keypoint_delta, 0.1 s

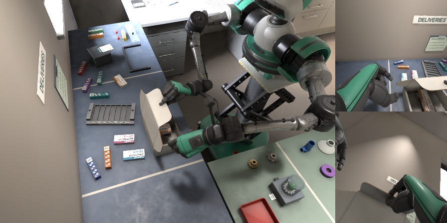R -17 695 607, -79 40 -47, -39 -91 -11, 0, tips 16 37 124, 19 50 125, 6 45 63, -10 41 57, -22 41 52. L 38 684 424, -31 80 51, 86 0 52, 22, tips 15 -21 124, 15 -72 125, 6 -43 74, -10 -40 66, -22 -39 59. Base. Camera 922, 1 78 63, 100 -1 0

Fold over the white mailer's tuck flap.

R503544501487468498492466499t501510497i500489496m500500500r500500500l500500499 L498501499497500498505500503t500500500i500500500m500500500r500500500l500500500 B500500500
